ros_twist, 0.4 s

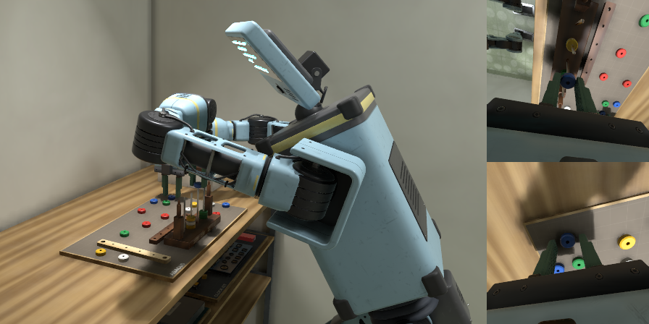R 630 -219 36, 0 0 -100, -100 1 0, 38. L 441 -23 160, 1 0 -100, 100 -1 1, 25. Base. Camera -96 1140 573, 32 -91 -26, -94 -34 5

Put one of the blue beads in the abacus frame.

right_twist: {linear: {x: 0.000, y: 0.000, z: -0.018}, angular: {x: 0.00, y: 0.00, z: 0.00}}
right_gripper: {position: 0.038}
left_twist: {linear: {x: 0.003, y: 0.000, z: -0.133}, angular: {x: -0.02, y: 0.01, z: 0.00}}
left_gripper: {position: 0.000}
cmd_vel: {linear: {x: 0.000, y: 0.000}, angular: {z: 0.000}}
